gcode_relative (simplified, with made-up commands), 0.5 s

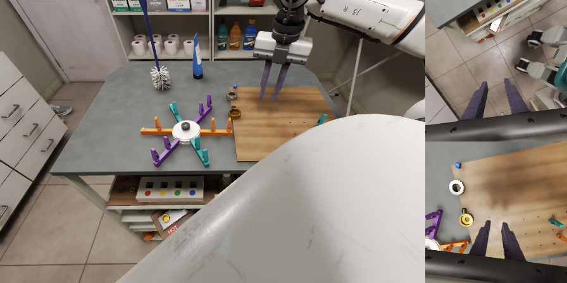R 367 -500 103, 1 0 -100, -87 -49 -1, 27. L 359 180 177, 0 0 -100, -88 -48 0, 40. Base. Head -42 50. Camera 127 -52 456, 47 -43 -77, -67 -74 0

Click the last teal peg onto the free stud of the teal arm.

T1 G91 G1 X-92.2 Y-63.3 Z-2.9 A0.1 B0.0 C7.9 S26.6
